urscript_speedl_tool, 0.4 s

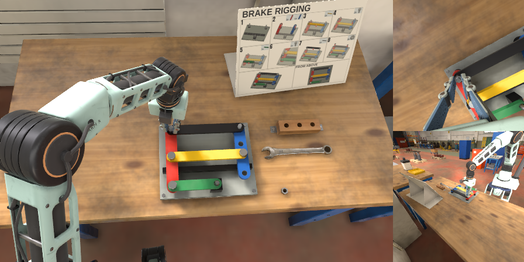R -35 883 403, 1 100 0, 98 -1 -17, 18. Base. Camera 1812, 5 91 40, 100 -5 0

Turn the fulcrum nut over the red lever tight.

speedl(in_tool([-0.001, 0.001, 0.000, 0.00, 0.00, 0.11]), a=5)
rq_move(255)
set_base([0.000, 0.000, 0.000])
